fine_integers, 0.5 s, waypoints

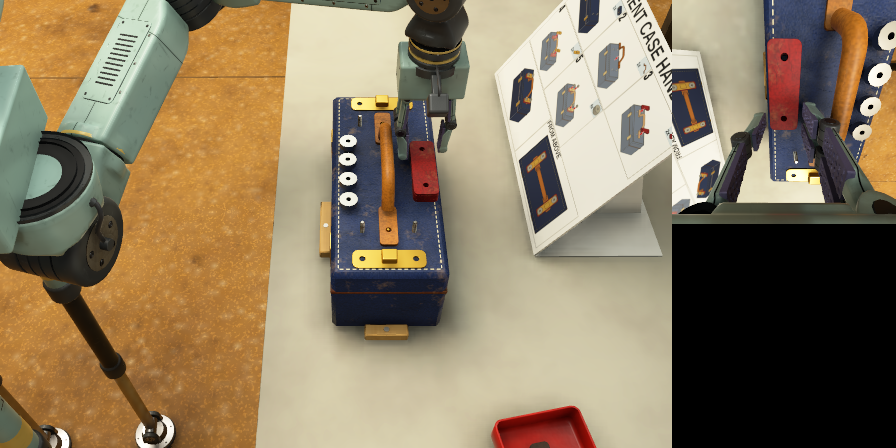R 689 147 965, 0 0 -100, -100 8 0, 43. Base. Camera 521 -524 1639, 4 62 -78, 100 -8 -1
68891,14718,96528,21318,-23058,-30,4279,0,0,0

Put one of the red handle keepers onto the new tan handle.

68873,14716,96207,21323,-23050,-18,2879,-2,4,1
